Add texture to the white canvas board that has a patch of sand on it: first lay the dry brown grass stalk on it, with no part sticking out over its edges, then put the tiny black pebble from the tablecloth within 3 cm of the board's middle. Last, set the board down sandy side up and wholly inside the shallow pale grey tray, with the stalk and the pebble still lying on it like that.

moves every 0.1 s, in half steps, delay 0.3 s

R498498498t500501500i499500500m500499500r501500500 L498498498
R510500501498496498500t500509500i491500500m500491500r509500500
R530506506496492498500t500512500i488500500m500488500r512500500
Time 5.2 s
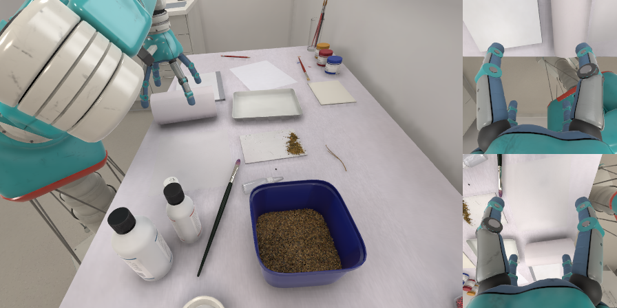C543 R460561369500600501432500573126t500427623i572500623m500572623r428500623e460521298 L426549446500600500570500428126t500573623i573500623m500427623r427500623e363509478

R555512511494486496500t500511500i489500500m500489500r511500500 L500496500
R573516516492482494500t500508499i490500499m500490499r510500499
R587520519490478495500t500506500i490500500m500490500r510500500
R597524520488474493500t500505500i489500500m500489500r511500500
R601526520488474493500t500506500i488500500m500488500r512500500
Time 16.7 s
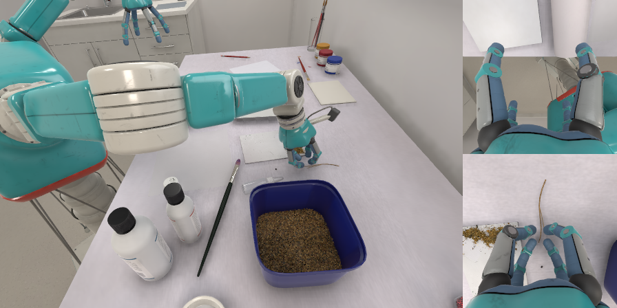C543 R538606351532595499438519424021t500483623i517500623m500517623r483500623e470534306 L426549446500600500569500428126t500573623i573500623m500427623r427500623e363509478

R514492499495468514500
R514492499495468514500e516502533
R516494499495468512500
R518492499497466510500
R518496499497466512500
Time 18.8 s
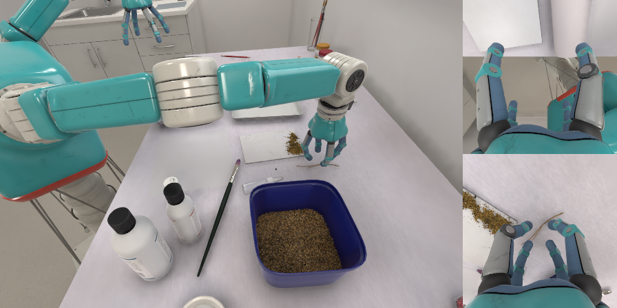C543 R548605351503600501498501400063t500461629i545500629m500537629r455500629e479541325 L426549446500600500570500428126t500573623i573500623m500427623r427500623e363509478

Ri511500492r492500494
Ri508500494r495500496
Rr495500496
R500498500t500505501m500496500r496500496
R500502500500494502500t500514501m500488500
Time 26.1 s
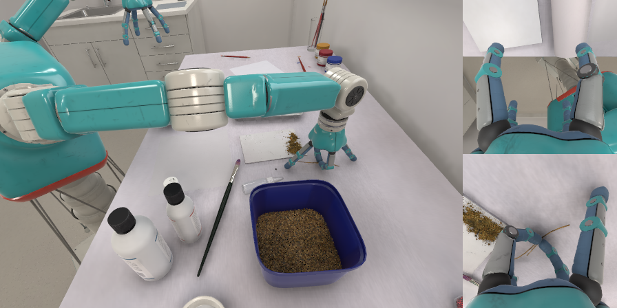C543 R548611350500600500508500400000t500494610i587500616m500507611r414500617e480546329 L426549446500600500570500428126t500573623i573500623m500427623r427500623e363509478

R446468531500494500500i503500498r494500496
R432480540500494500500
R424492544500494500500i503500498r495500496
R423496546500492500500
R423498546500492500500
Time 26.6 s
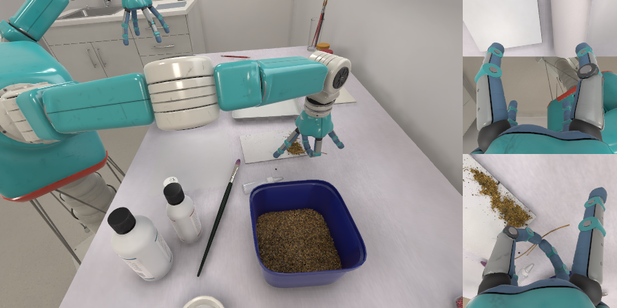C543 R537604358500600500512500401000t500494611i588500615m500507611r413500616e477538320 L426549446500600500569500428126t500573623i573500623m500427623r427500623e363509478

R436506538500494502500
R451516527500496502500
R475524513
R490524505
R498514498
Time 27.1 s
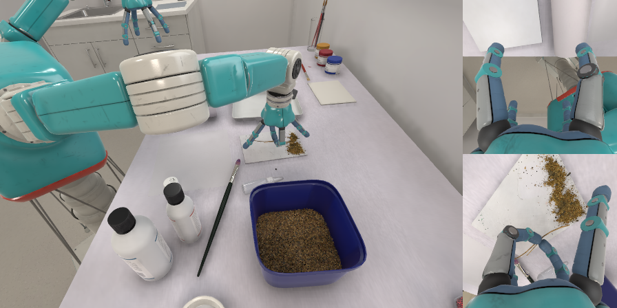C543 R520606369500600500517500402000t500494611i590500614m500507611r414500617e475535315 L426549446500600500569500428126t500573623i573500623m500427623r427500623e363509478

hold
hold
hold
R498498498
R498502498
R498504496
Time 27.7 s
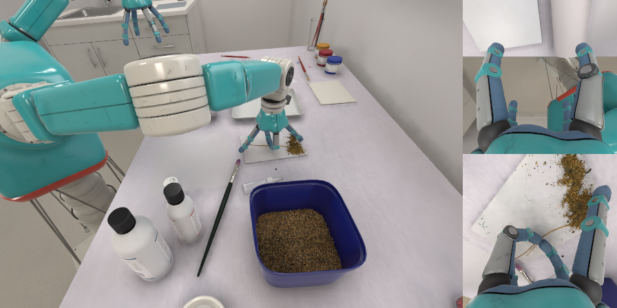C543 R518610369500600500518500402000t500494611i590500614m500507611r414500617e475536315 L426549446500600500569500428126t500573623i573500623m500427623r427500623e363509478

R498504494
R498504494
R498504496
hold
hold
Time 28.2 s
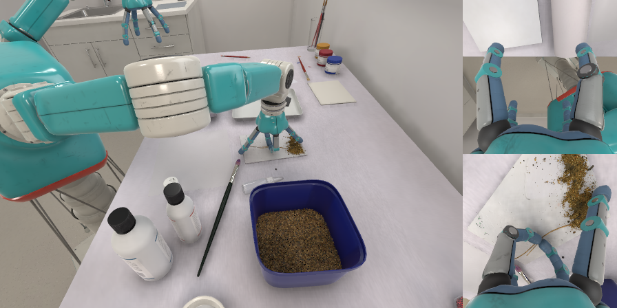C543 R518611368500600500518500402000t500494611i590500614m500507611r414500617e475537314 L426549446500600500570500428126t500573623i573500623m500427623r427500623e363509478

R500498500
hold
hold
hold
Rt500501499m500498498
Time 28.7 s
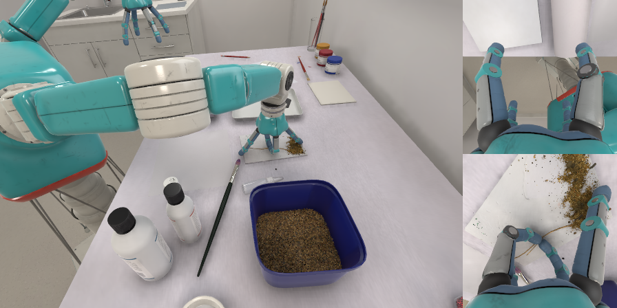C543 R518612368500600500518500402000t500494611i590500614m500507611r414500617e475537315 L426549446500600500570500428126t500573623i573500623m500427623r427500623e363509478

Rt500501500m500499500r499500499
Rt500499500m500501500r499500500
Rt500498500m500502500
Rt500496500m500504500
Rt500493500i502500498m500506500r496500497
Ri504500497m500506500r493500495
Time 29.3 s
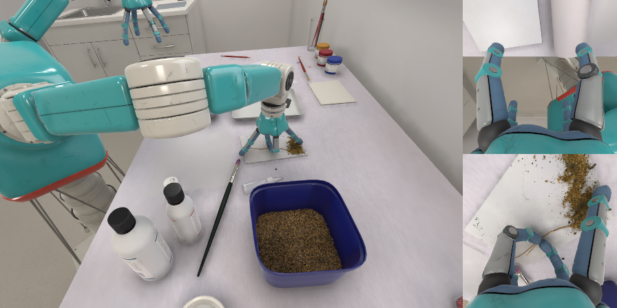C543 R518612368500600500518500402001t500494611i590500614m500508611r415500617e475537315 L426549446500600500570500428126t500573623i573500623m500427623r427500623e363509478

R498498498t500495500r492500494
Rr493500494
Ri503500497
Ri503500497
Ri503500497r497500497
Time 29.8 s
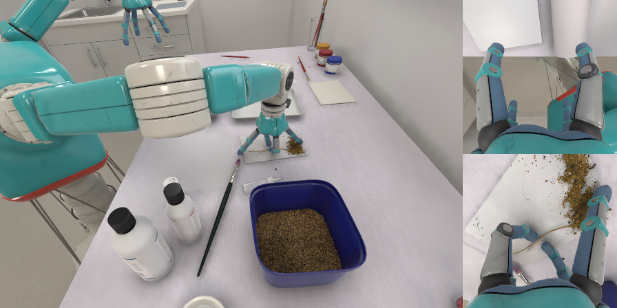C543 R518612368500600500518500402015t500486611i592500612m500514611r408500612e475537314 L426549446500600500570500428126t500573623i573500623m500427623r427500623e363509478

Ri502500498r498500498
Ri504500496
hold
R498494500r498500498
R498486500r496500496
R500478498e496488498
R498470496500498500500
R496464492500494500500
R484466473498492498500
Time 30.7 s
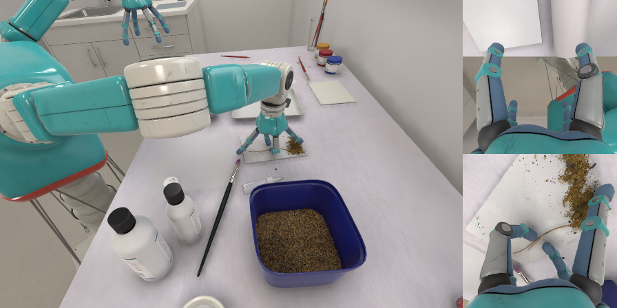C543 R518610368500600500518500402016t500485611i592500612m500515611r408500612e475536314 L426549446500600500570500428126t500573623i573500623m500427623r427500623e363509478

R471470452494492498500
R462476438492492498500
R458480434490492497500
R463484440492494498500
R469486450494494498500
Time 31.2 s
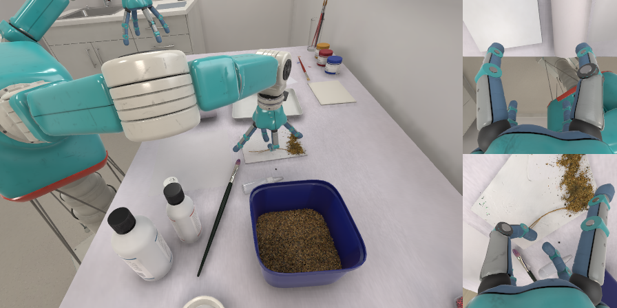C543 R515603363501600498522498403016t500485611i592500612m500515611r408500612e472533308 L426549446500600500570500428126t500573623i573500623m500427623r427500623e363509478

R478490461494496498500
R485492475496498500500
R493494488
hold
R498498498
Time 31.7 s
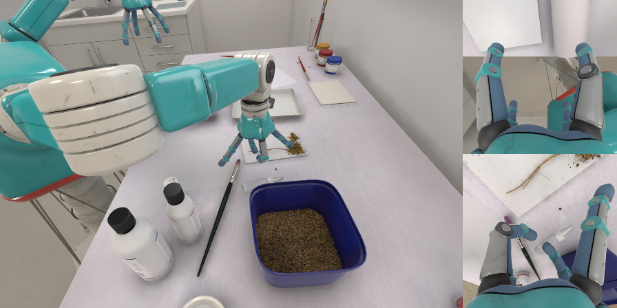C543 R506600347503600491528490404016t500485611i592500612m500515611r408500612e463531295 L426549446500600500570500428126t500573623i573500623m500427623r427500623e363509478

hold
Ri503500497m500500501r497500497
Rt500493506m500507506
Rt500479512m500524514
Rt500455514m500542514r495500495
Rt500454508m500550507r494500495
Rt500463500m500537500
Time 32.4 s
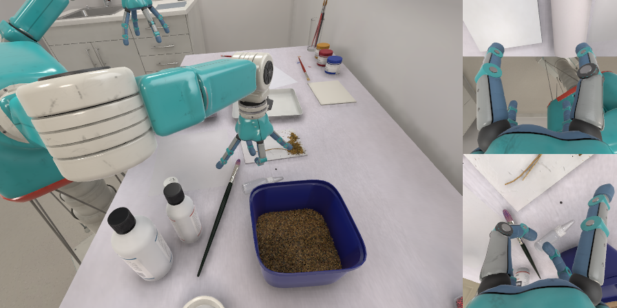C543 R506599346503600491528490405022t500482614i592500613m500518614r408500612e462531295 L426549446500600500569500428126t500573623i573500623m500427623r427500623e363509478

Rt500480497m500522497r497500497
Rm500509497
Rr499500499
R500498498t500504500i505500496m500498499r498500498
R500498494t500513500m500489500
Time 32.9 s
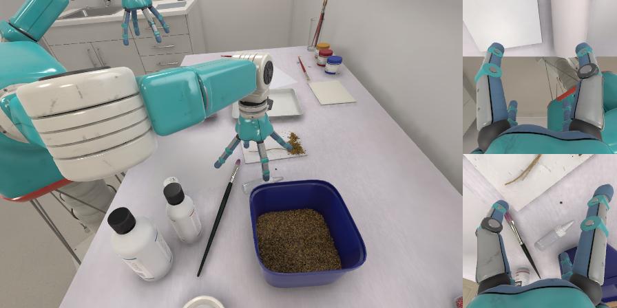C543 R506599346503600491528490405126t500429624i591500613m500570624r405500609e463531295 L426549446500600500570500428126t500573623i573500623m500427623r427500623e363509478

R497500486m500488500
R497502478t500510499m500489499r498500498
R496504472t500507499m500490499
R498504470t500505500m500489500
R498506468498500498500t500505500m500488500
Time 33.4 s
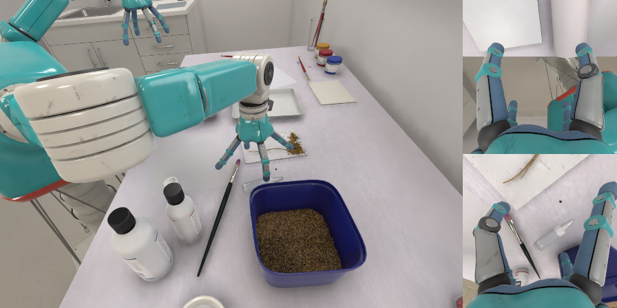C543 R506600345503600491528490405108t500439624i595500609m500561624r406500611e461531293 L426549446500600500570500428126t500573623i573500623m500427623r427500623e363509478

R496508468t500505500m500487500
R496514472t500507500m500488500
R497520478t500508500m500488500
R497524484t500508500m500488500
R497522488t500508500m500495500
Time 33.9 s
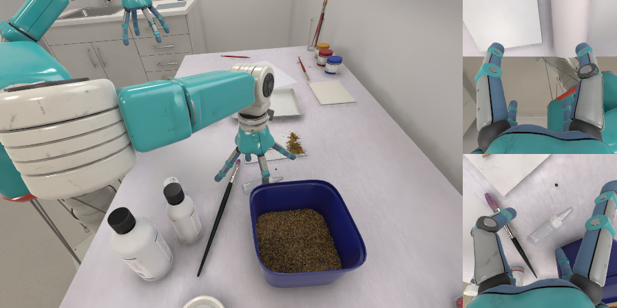C543 R505602337504599490528489405084t500448623i596500609m500545623r406500611e458531289 L426549446500600500570500428126t500573623i573500623m500427623r427500623e363509478

R500518492t500508500m500495500
R500514496t500512500
R500510496t500503500m500493499
Rt500513497i498500502m500478493r499500499
Rt500502500i500500499m500498500r497500498
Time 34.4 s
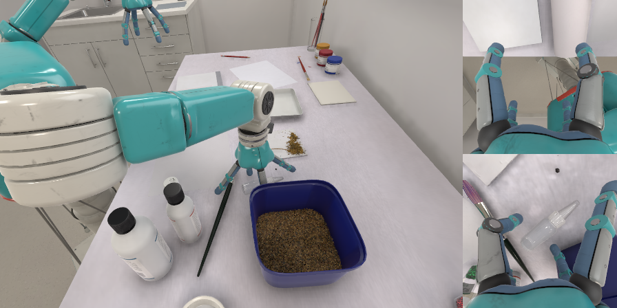C543 R505609333504599489528489405061t500460623i596500609m500534623r406500611e457532289 L426549446500600500569500428126t500573623i573500623m500427623r427500623e363509478

Rt500514496i499500501m500487495r499500499
Rt500499501i501500499m500511503r497500497
Rt500502501m500500502
Rt500506502m500496503
Rt500510501
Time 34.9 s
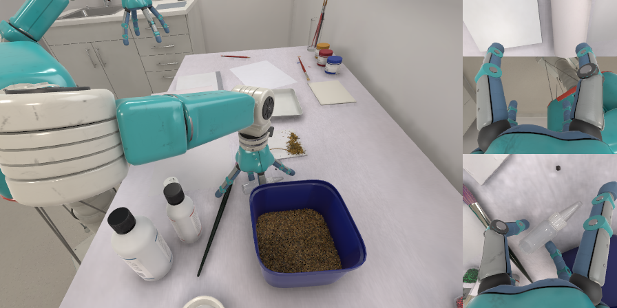C543 R505610333504599489528489405035t500473621i594500611m500521620r406500610e457532289 L426549446500600500570500428126t500573623i573500623m500427623r427500623e363509478

Rt500511500m500496500
Rt500505500m500496500
Rt500501499m500496499
Rt500501498i499500500m500492497r503500503
Rt500503498i498500501m500491496r504500504
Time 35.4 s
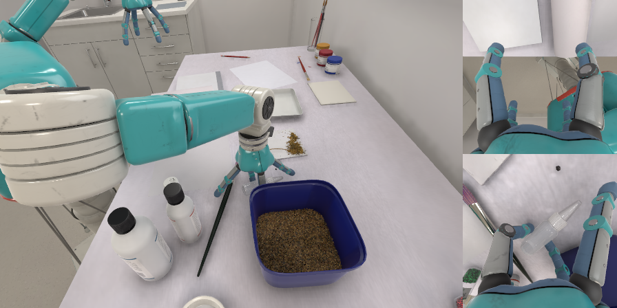C543 R505610333504599489528489405027t500479624i594500610m500520623r404500608e457532289 L426549446500600500570500428126t500573623i573500623m500427623r427500623e363509478

Rt500505498i498500502m500493497r505500504
Rr504500503
Ri501500499m500495499
Rr504500503
R498490500
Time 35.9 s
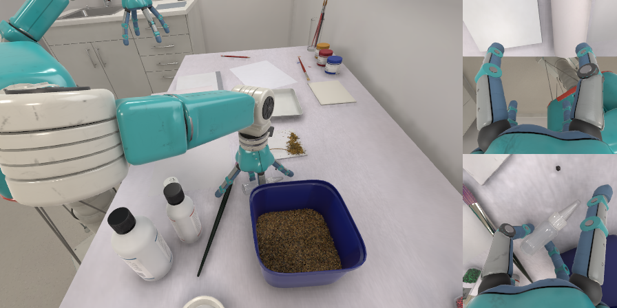C543 R505610333504599489528489405025t500479623i590500614m500518623r407500611e457532289 L426549446500600500570500428126t500573623i573500623m500427623r427500623e363509478

R498480500
R500468500
R496460502500500502500t500504499i502500498m500493497r502500501
R479462517
R460468536
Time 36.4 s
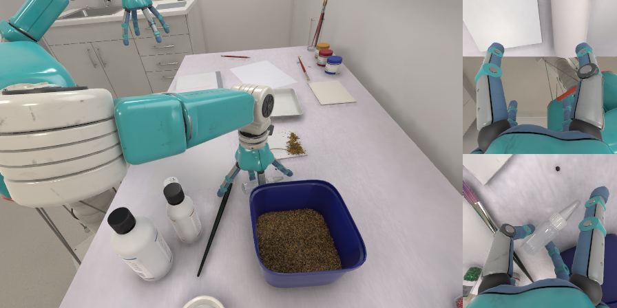C543 R505607333504599489528489405025t500480623i588500615m500519624r412500615e457532288 L426549446500600500570500428126t500573623i573500623m500427623r427500623e363509478

R445480551
R437490560
R434496564
R433498562
R432498564
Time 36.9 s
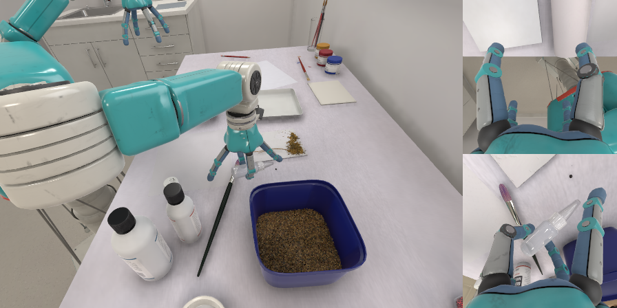C543 R496600342503599490528489405025t500480623i587500616m500519623r414500616e457531289 L426549446500600500570500428126t500573623i573500623m500427623r427500623e363509478

R432498564
R433496562e530492542
R433496562
R436498564
R437506558
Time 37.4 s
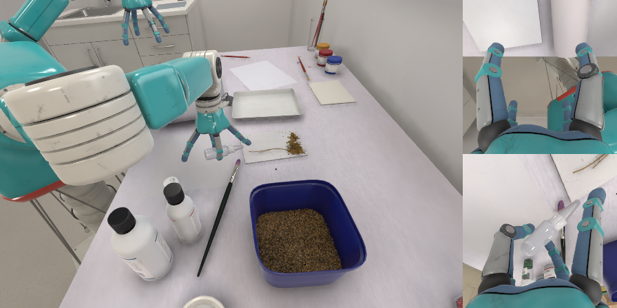C543 R478600359503599490528489405025t500480623i587500616m500518623r414500616e464530297 L426549446500600500570500428126t500573623i573500623m500427623r427500623e363509478

R454522541
R473538524
R488538509
R496528500
R500514498
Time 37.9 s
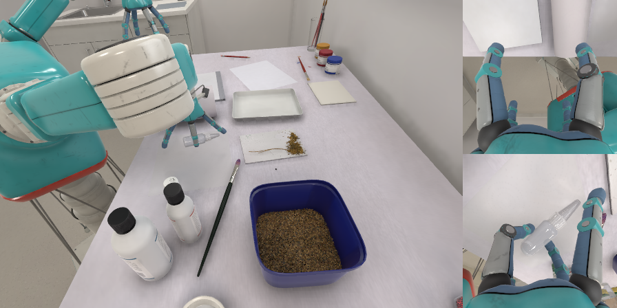C543 R463603374503599490528490405025t500480623i587500616m500518623r414500616e472531311 L426549446500600500570500428126t500573623i573500623m500427623r427500623e363509478

hold
hold
hold
Rt500502499i502500499m500497499
Rt500499500i501500500m500499500
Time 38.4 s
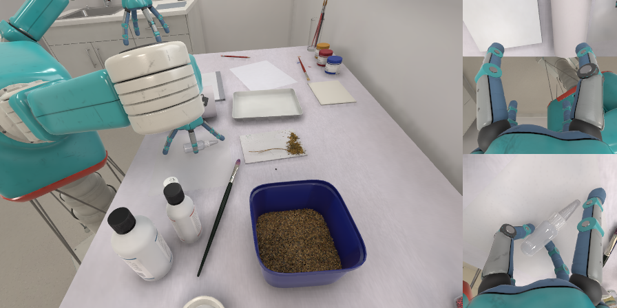C543 R462609374502599490528490405025t500480623i587500616m500518623r414500616e473532313 L426549446500600500570500428126t500573623i573500623m500427623r427500623e363509478

Rt500498500m500502500
Rt500497500m500503500
Rt500497500m500504500
Rt500493500i503500498m500509500r497500498
Rt500491500i505500496m500511500r494500496
Ri504500497r492500494
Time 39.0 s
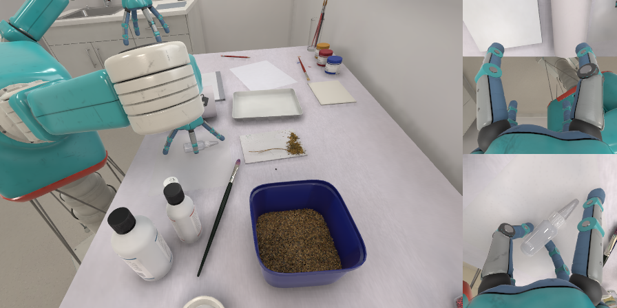C543 R463609374502600490528490405030t500477624i586500617m500520624r414500616e473532312 L426549446500600500570500428126t500573623i573500623m500427623r427500623e363509478

Ri504500497r493500495
Ri508500493r495500496
hold
Rr499500499
Rr499500499
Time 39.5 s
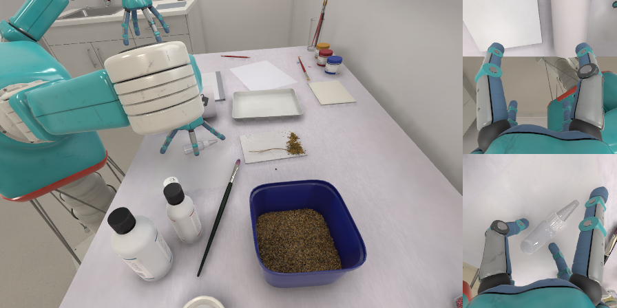C543 R463609374502600490528490405050t500468624i590500614m500532624r405500610e473532312 L426549446500600500570500428126t500573623i573500623m500427623r427500623e363509478

Rr498500498
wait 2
R498482500
R500468500
R502458498
R510458493500500498500
R535470482
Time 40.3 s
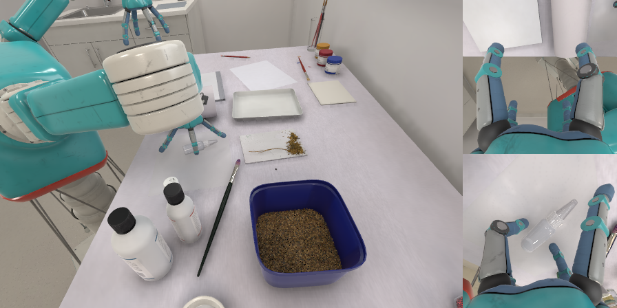C543 R463606374502599490528490405051t500468624i592500612m500532624r405500610e473531312 L426549446500600500570500428126t500573623i573500623m500427623r427500623e363509478

R562484470504500502500
R580494461506502502500
R588498459506502502500
R590500459506500502500
R592500457506500502500
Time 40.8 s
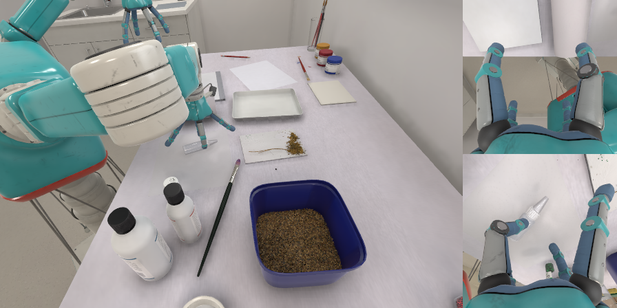C543 R475600369502600493528492404051t500468624i592500612m500532624r405500610e468530303 L426549446500600500569500428126t500573623i573500623m500427623r427500623e363509478

R590500457506500500500
R588500459506500500500
R590504459506502500500
R588510461504502502500e509500514
R578514469502500500500
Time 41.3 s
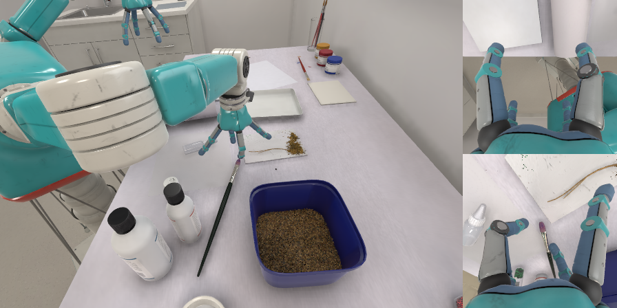C543 R497600359501600497528497404051t500468624i592500612m500532624r406500610e465531298 L426549446500600500570500428126t500573623i573500623m500427623r427500623e363509478

R563514480
R543514484
R529510488
R514504495
R504500498
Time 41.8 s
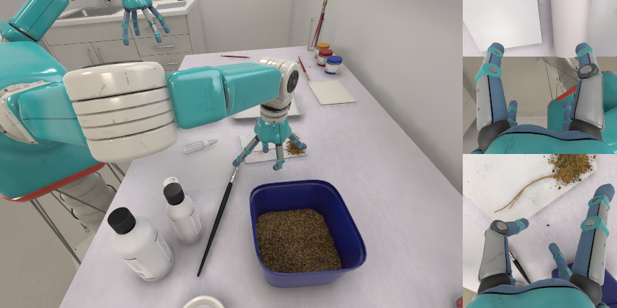C543 R517604350500600500527500404051t500468624i592500612m500532624r406500610e467532301 L426549446500600500569500428126t500573623i573500623m500427623r427500623e363509478

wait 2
Ri503500497
Rt500495501m500506501
Rt500481503m500519503
Rt500469502i506500495m500532502
Rt500466499m500535499
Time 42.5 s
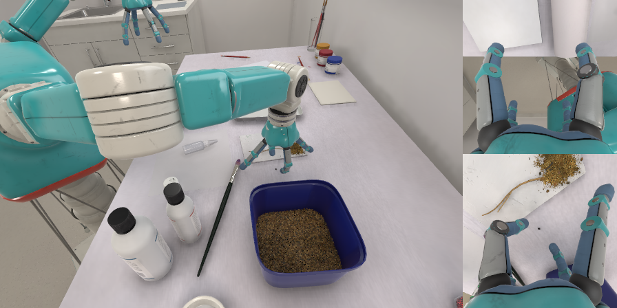C543 R520605349500600500527500404052t500467624i592500613m500533624r406500610e469533303 L426549446500600500570500428126t500573623i573500623m500427623r427500623e363509478

Rm500525497
Rt500487496i502500498m500514496
Rt500495498m500505498
hold
Rt500505500m500497499r498500498
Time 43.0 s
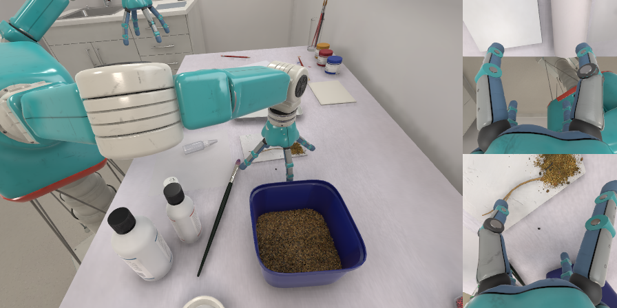C543 R520605349500600500527500404126t500430625i597500608m500569625r406500610e469533303 L426549446500600500569500428126t500573623i573500623m500427623r427500623e363509478

R498500498t500513500m500489500
R498502498500502500500m500489500
R496506498t500510500m500489500
R496508498500504500500t500507500m500490500
R496512498t500505500m500490500
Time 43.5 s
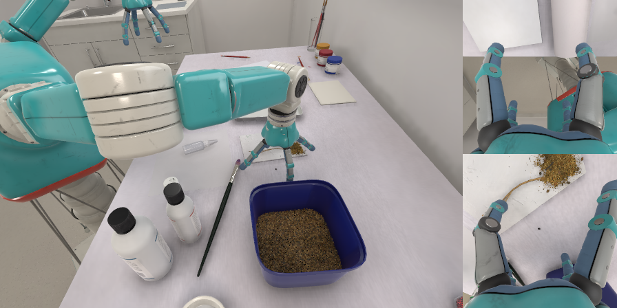C543 R520606349500600500526500404112t500438623i596500608m500563624r406500610e469533303 L426549446500600500569500428126t500573623i573500623m500427623r427500623e363509478

R498512500t500505500m500490500
R498510500t500505500m500490500
R498508498t500507500m500489499
R498504498502500500500t500508500m500489495
R500502500t500508500m500489492
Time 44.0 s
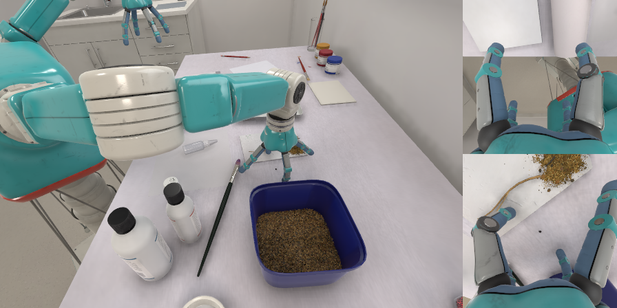C543 R520609349500600500525500403090t500446623i596500608m500549624r406500610e469534303 L426549446500600500569500428126t500573623i573500623m500427623r427500623e363509478

Rt500508499m500487489
R500502498t500508497m500489492
Rt500510494m500489495
Rt500511491m500490498
Rt500513491m500489499
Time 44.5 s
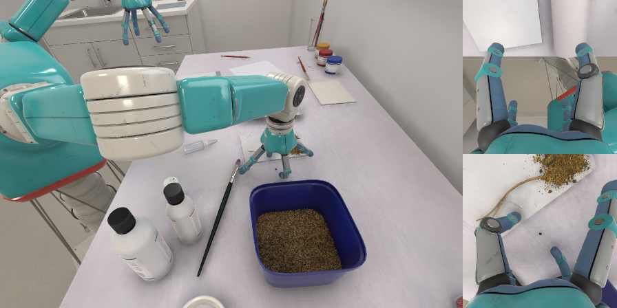C543 R520610350500600501525501403062t500456622i596500608m500531613r406500610e469534303 L426549446500600500570500428126t500573623i573500623m500427623r427500623e363509478

Rt500510493m500488499
Rt500508496m500494499
Rt500505499m500495500
Rt500505500m500497500
Rt500505500
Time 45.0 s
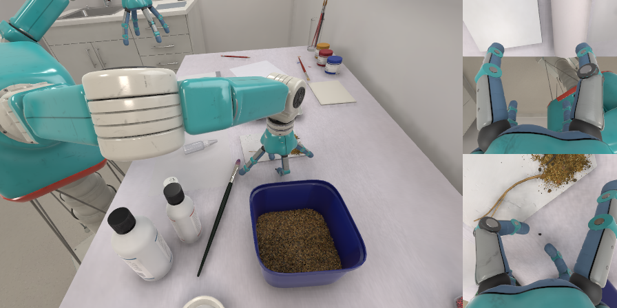C543 R520611349500600500525500403031t500473611i596500608m500517611r406500610e469535303 L426549446500600500570500428126t500573623i573500623m500427623r427500623e363509478

Rt500507500
hold
Rt500505500
Rt500505500
R498498500t500502499i499500501m500496498r499500499
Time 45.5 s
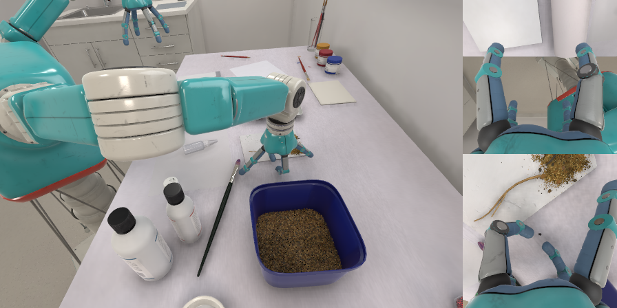C543 R520611349500600500525500403021t500480611i596500608m500514611r405500610e469535303 L426549446500600500570500428126t500573623i573500623m500427623r427500623e363509478

R498506500t500502500i500500501m500499500r498500498
R498514498498498500500t500501500m500501500
R498512498m500502501
R500502498500500500500
Ri501500499
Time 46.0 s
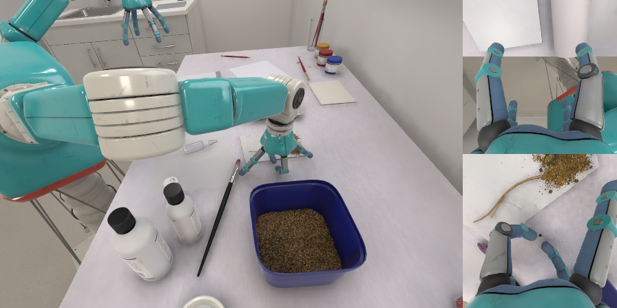C543 R519612349500600500525500403014t500485611i596500609m500513611r406500610e469535303 L426549446500600500570500428126t500573623i573500623m500427623r427500623e363509478

hold
R498498500i502500498
R498500500
R498502500
R500502500
R500502500
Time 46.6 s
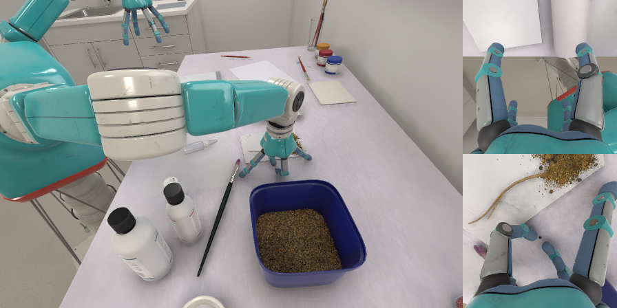C543 R519613349500600500525500403015t500486611i595500610m500514611r406500610e470535304 L426549446500600500570500428126t500573623i573500623m500427623r427500623e363509478

R498502498
R498502498
R498502498
R500498498
hold
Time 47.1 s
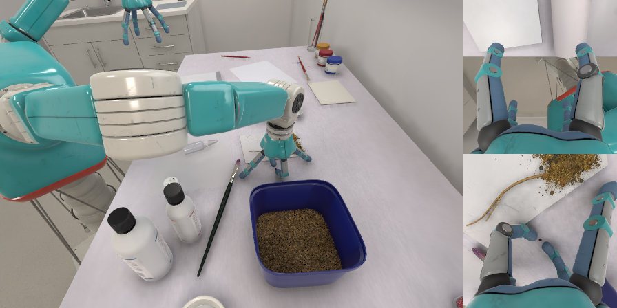C543 R520614349500600500525500403015t500486611i595500610m500514611r406500610e470535304 L426549446500600500570500428126t500573623i573500623m500427623r427500623e363509478

hold
R498498500
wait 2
Rt500504500m500496500
Rm500495500
Rt500505500
Rt500504500m500495500
R498500498t500504500m500495500
Rt500504500
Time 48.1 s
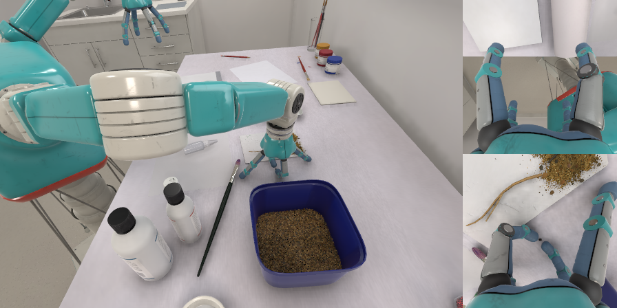C543 R520614349500600500525500403008t500489611i595500610m500511611r406500610e470536304 L426549446500600500570500428126t500573623i573500623m500427623r427500623e363509478

R500500498t500504501m500496501
Rt500500499i501500499m500499499r498500498
Rt500502497i499500500m500496496r501500500
Rt500504497i497500503m500494496r503500503
Ri495500504r504500503
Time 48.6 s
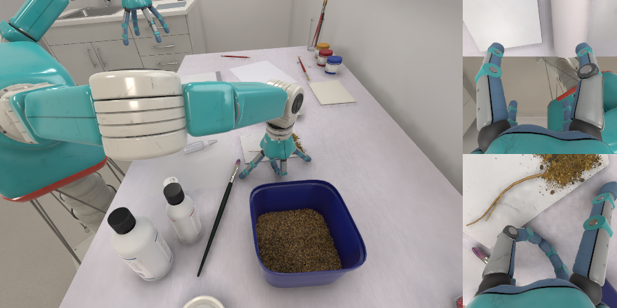C543 R519614349500600500525500403000t500495611i595500610m500506611r406500610e470536304 L426549446500600500570500428126t500573623i573500623m500427623r427500623e363509478

Rt500504499i495500504r505500504
Ri494500505
Rr505500504
Rr505500504
Ri494500504
Ri494500504
Rt500503498i496500503r502500502
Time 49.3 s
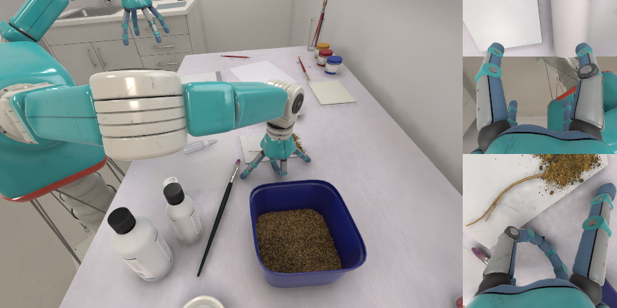C543 R520614349500600500525500403000t500496611i592500612m500505611r408500613e470536304 L426549446500600500570500428126t500573623i573500623m500427623r427500623e363509478

R498496498t500500499i498500502m500498498r499500500
R498492498t500495500i501500499m500504500r496500497
R502486500t500491500i502500498m500509500r498500498
R504484502i504500497r495500496
R506486502i503500497
Rm500503501
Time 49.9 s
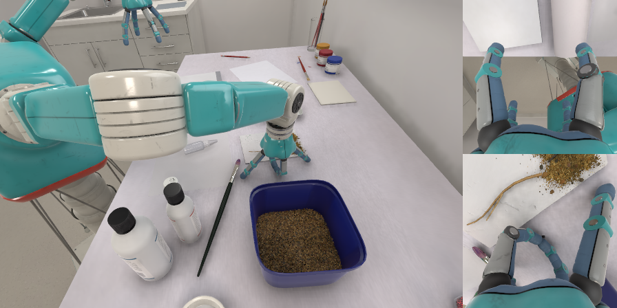C543 R519614349500600500525500403000t500493611i592500612m500506610r408500612e470535304 L426549446500600500570500428126t500573623i573500623m500427623r427500623e363509478

R502496500i503500497
Ri502500498
hold
hold
R500486498
